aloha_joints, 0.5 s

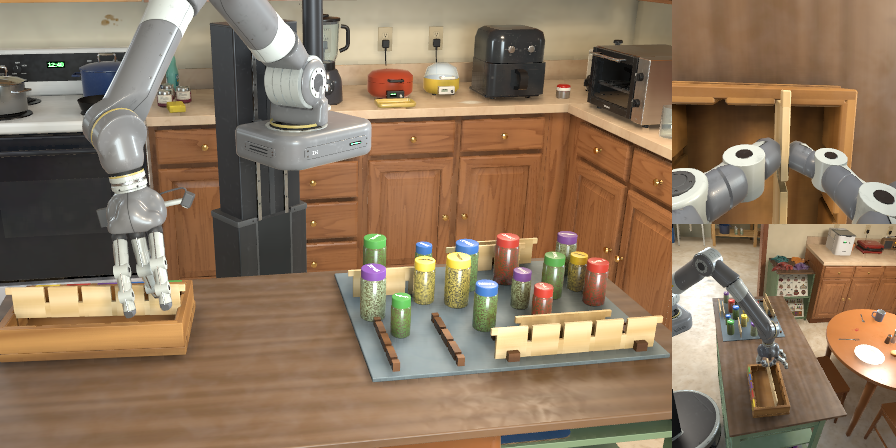R joints 73 42 4 94 0 52 -56, 316 -532 105, 20 7 -98, 78 -62 11, 0, tips 0 -13 175, 30 96 176, 0 10 177, -30 94 176. Torso joints 885. Base. Camera 1414 -1100 660, -69 63 -35, 67 74 0
[1.271, 0.734, 0.064, 1.648, 0.007, 0.908, -0.979, 0.00, 0.000, -0.013, 0.175, 0.030, 0.096, 0.176, 0.000, 0.010, 0.177, -0.030, 0.094, 0.176, 0.885, 0.000, 0.000, 0.000]

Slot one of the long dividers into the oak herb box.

[1.329, 0.758, 0.111, 1.701, 0.100, 0.767, -1.011, 0.00, 0.000, 0.007, 0.165, 0.030, 0.095, 0.176, 0.000, -0.021, 0.160, -0.030, 0.094, 0.176, 0.885, 0.000, 0.000, 0.000]
